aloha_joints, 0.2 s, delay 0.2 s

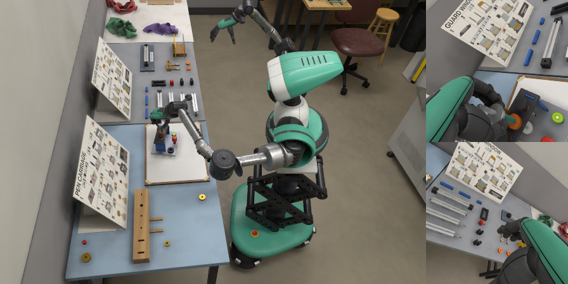R joints 126 93 -70 105 -87 98 -168, 404 -459 329, 0 1 -100, 100 0 0, 96, tips 15 -12 123, 21 106 124, 4 106 125, -13 107 122, -28 104 102. L joints 101 31 -84 85 71 -60 31, 637 29 138, 5 -4 -100, -88 47 -6, 15, tips 15 -33 123, 24 -63 125, 6 -63 124, -10 -43 56, -22 -42 51. Torso joints 198. Base. Camera 331 1164 1286, 3 -68 -73, -99 -12 6
[1.771, 0.540, -1.466, 1.487, 1.246, -1.050, 0.535, 0.15, 0.015, -0.033, 0.123, 0.024, -0.063, 0.125, 0.006, -0.063, 0.124, -0.010, -0.043, 0.056, -0.022, -0.042, 0.051, 2.196, 1.627, -1.230, 1.833, -1.517, 1.705, -2.927, 1.00, 0.015, -0.012, 0.123, 0.021, 0.106, 0.124, 0.004, 0.106, 0.125, -0.013, 0.107, 0.122, -0.028, 0.104, 0.102, 0.198, 0.000, 0.000, 0.000]

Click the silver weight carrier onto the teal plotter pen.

[1.766, 0.543, -1.468, 1.491, 1.241, -1.047, 0.537, 0.00, 0.015, -0.043, 0.121, 0.023, -0.057, 0.124, 0.006, -0.057, 0.122, -0.010, -0.043, 0.056, -0.021, -0.041, 0.052, 2.196, 1.627, -1.230, 1.833, -1.517, 1.704, -2.927, 1.00, 0.015, -0.012, 0.123, 0.021, 0.106, 0.124, 0.004, 0.106, 0.125, -0.013, 0.107, 0.122, -0.028, 0.104, 0.102, 0.198, 0.000, 0.000, 0.000]
